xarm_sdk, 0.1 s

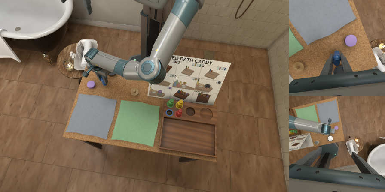R 390 -177 1301, 0 0 -100, 0 -100 0, 128. L 484 -79 849, 0 0 -100, 1 -100 0, 29. Base. Camera 824 390 1858, -34 -17 -92, -49 87 2
right.set_servo_cartesian([390.3, -177.4, 1301.4, -180.0, 0.1, 0.0])
right.set_gripper_position(850)
left.set_servo_cartesian([483.6, -79.4, 849.3, -179.8, 0.2, 0.6])
left.set_gripper_position(190)
base.move(0.0, 0.0, 0.0)

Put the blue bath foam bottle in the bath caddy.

right.set_servo_cartesian([390.3, -177.5, 1301.4, -180.0, 0.1, -0.1])
left.set_servo_cartesian([483.6, -78.5, 858.3, -179.9, 0.2, 0.6])
left.set_gripper_position(0)
